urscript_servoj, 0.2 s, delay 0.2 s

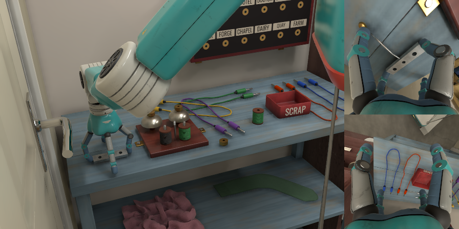R joints 58 -2 -43 57 40 -97 -37, 483 14 981, 0 0 -100, 0 100 0, 126, tips 0 -73 123, 72 0 123, 0 72 123, -72 0 123. L joints -20 40 23 76 46 -76 87, 161 662 816, 1 1 -100, 52 -86 0, 86, tips 0 52 123, 77 0 121, 0 -48 123, -81 0 120. Torso joints 618. Base. Camera -566 302 1324, 86 22 -45, 22 -97 -5
servoj([1.0171, -0.0280, -0.7584, 1.0032, 0.7062, -1.6928, -0.6433]) # right
rq_move(0) # right
set_thumb([0.000, -0.073, 0.123]) # right
set_index([0.072, 0.000, 0.123]) # right
set_middle([0.000, 0.072, 0.123]) # right
set_ring([-0.072, 0.000, 0.123]) # right
servoj([-0.3523, 0.7045, 0.4058, 1.3235, 0.8098, -1.3301, 1.5269]) # left
rq_move(81) # left
set_thumb([0.000, 0.052, 0.123]) # left
set_index([0.077, 0.000, 0.121]) # left
set_middle([0.000, -0.048, 0.123]) # left
set_ring([-0.081, 0.000, 0.120]) # left
set_torso([0.618])
set_base([0.000, 0.000, 0.0000])

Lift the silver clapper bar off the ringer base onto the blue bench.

servoj([1.0186, -0.0294, -0.7583, 1.0005, 0.7062, -1.6925, -0.6436]) # right
servoj([-0.3433, 0.7070, 0.3987, 1.3078, 0.8101, -1.3392, 1.5249]) # left
rq_move(44) # left
set_thumb([0.000, 0.060, 0.123]) # left
set_index([0.086, 0.000, 0.116]) # left
set_middle([0.000, -0.059, 0.123]) # left
set_ring([-0.090, 0.000, 0.114]) # left
set_base([0.000, 0.000, 0.0003])
